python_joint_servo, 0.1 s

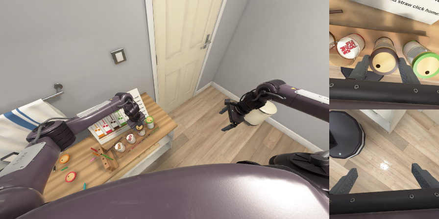R joints 42 90 -62 103 -62 8 33, 387 -420 250, 9 25 -96, 94 -34 0, 110. L joints 59 22 -82 69 -74 -25 166, 499 99 134, 1 0 -100, 56 -83 1, 57. Torso joints 892. Base. Camera 127 -16 833, 57 -10 -82, -18 -98 0
right.servo_j([0.735, 1.564, -1.087, 1.801, -1.083, 0.140, 0.576])
right.gripper.move(0.110)
left.servo_j([1.031, 0.383, -1.433, 1.206, -1.293, -0.438, 2.890])
left.gripper.move(0.057)
torso.move(0.892)
base.move(0.000, 0.000, 0.000)

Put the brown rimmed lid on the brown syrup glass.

left.gripper.move(0.047)
